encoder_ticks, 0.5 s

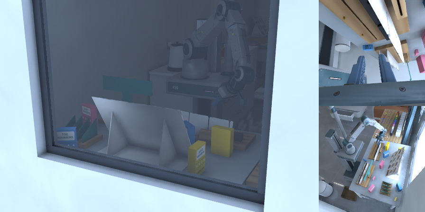R joints -54 50 -11 94 -8 78 -19, 387 255 964, -26 -64 -72, 92 -38 0, 24. Torso joints 612. Base. Camera 2128 885 1507, -84 -45 -29, -47 88 -1
1439,2614,1924,3114,1953,2931,1827,24,612,0,0,2048

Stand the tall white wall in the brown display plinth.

1603,2461,1854,3398,2160,2722,1931,24,612,0,0,2048
